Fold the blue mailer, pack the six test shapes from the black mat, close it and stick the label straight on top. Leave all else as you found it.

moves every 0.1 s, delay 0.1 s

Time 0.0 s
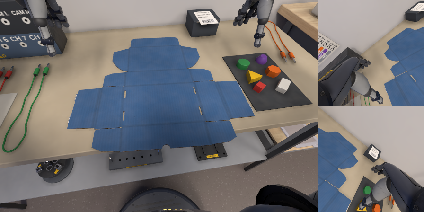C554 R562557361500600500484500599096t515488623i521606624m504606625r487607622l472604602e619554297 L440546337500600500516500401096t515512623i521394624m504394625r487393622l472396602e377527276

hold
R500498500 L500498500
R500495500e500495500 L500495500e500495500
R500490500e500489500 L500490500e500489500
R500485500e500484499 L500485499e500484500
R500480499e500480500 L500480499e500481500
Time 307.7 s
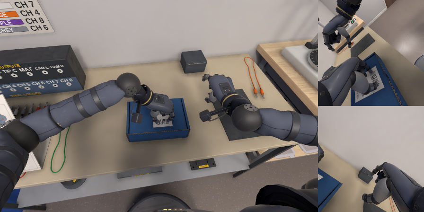C554 R544611354490582557486443581042t515508624i515586625m507544574r490540566l479539560e627573277 L502631331500600500401500488017t515476625i515430625m507457574r490460566l479461560e409590294

hold
hold
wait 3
R500499499
hold
hold
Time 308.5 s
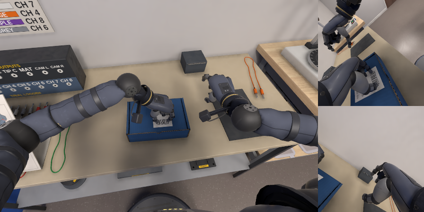C554 R544610354490582557486442581042t515508624i515586625m507544574r490540566l479539560e627573277 L502631331500600500401500488017t515476625i515431625m507457574r490460566l479461560e408590294

hold
L498490500t500509499i500491500
L496477499500499500500t500520499i500480500
L489472499501498499500t500526500i500475500
L480475498501497498500
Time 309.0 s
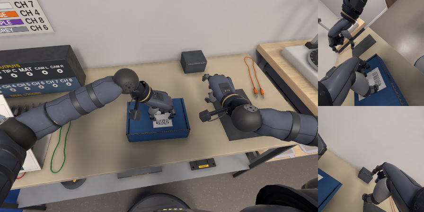C554 R543610354490582557486443581042t515508624i515586625m507544574r490540566l479539560e626573277 L500623331501600500401501486042t515492624i515413626m507457574r490460566l479461560e405587294

L469480496500495497500t500510500
L461484495500494497500
L456487495501493497500
L455487495501493496500
L454487495501493496500
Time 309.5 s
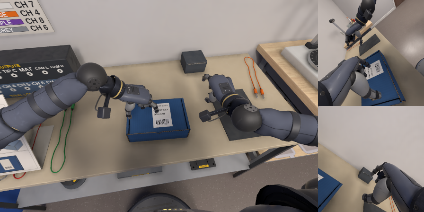C554 R544610354490582557486442581042t515508624i515586625m507544574r490540566l479539560e627573277 L479614329507600503403507475056t515502624i515404625m507457574r490460566l479461560e387584281

L454488494501493496500e464486464
L454488494501493496500
L453487495500492496500
L454488495500492496500
L457488495501493496500
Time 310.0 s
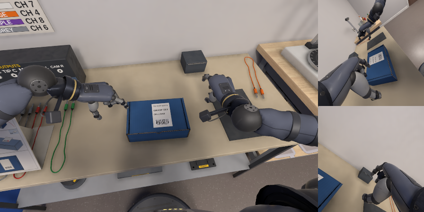C554 R544610354490582557486442581042t515508624i515586625m507544574r490540566l479539560e627573277 L454607326514599506409516462056t515502624i515404625m507457574r490460566l479461560e370576260

L474493497
L492498499
hold
hold
hold
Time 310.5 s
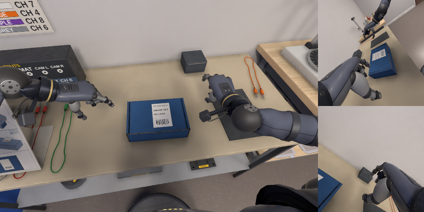C554 R544610354490582557486443581042t515508624i515586625m507544574r490540566l479539560e626573277 L447605325516598507411517459056t515502624i515404625m507457574r490460566l479461560e366573254

hold
hold
L500500500
hold
hold
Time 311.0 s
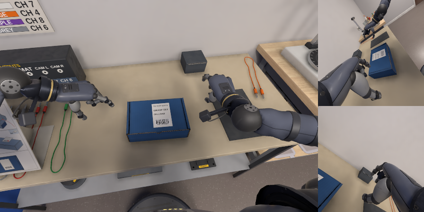C554 R544610354490582557486442581042t515508624i515586625m507544574r490540566l479539560e627573277 L447605325516598507411517459056t515502624i515404625m507457574r490460566l479461560e366573254

hold
hold
hold
hold
hold
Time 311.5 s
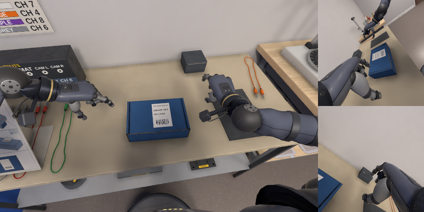C554 R544610354490582557486442581042t515508624i515586625m507544574r490540566l479539560e627573277 L447605325516598507411517459056t515502624i515404625m507457574r490460566l479461560e367573254

hold
hold
hold
hold
hold
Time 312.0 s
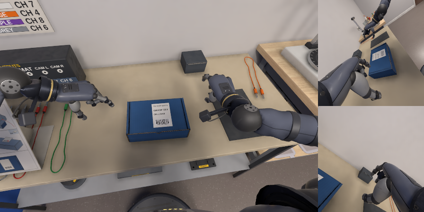C554 R544610354490582557486442581042t515508624i515586625m507544574r490540566l479539560e627573277 L447605325516598507411517459056t515502624i515404625m507457574r490460566l479461560e366573254

done
